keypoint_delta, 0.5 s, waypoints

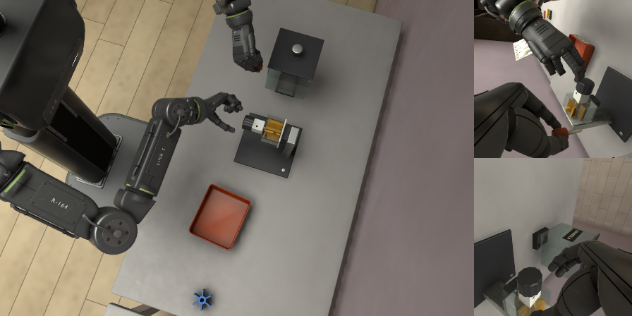R -7 1058 381, 74 58 -33, 23 24 94, 54, tips 13 7 105, 20 73 105, 5 74 105, -9 34 55, -18 33 50. L 53 985 498, 61 77 -20, 31 0 95, 4, tips 13 -27 105, 13 -49 106, 5 -38 54, -8 -35 48, -18 -34 44. Base. Camera 1251, 0 97 25, 100 0 0

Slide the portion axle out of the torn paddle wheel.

R539549520490479474501498476t500496500i500502500m500501500r500500501l500499501 L500492516497501496500501504t501491497i501509497m500500500r500500500l501501501 B500500500
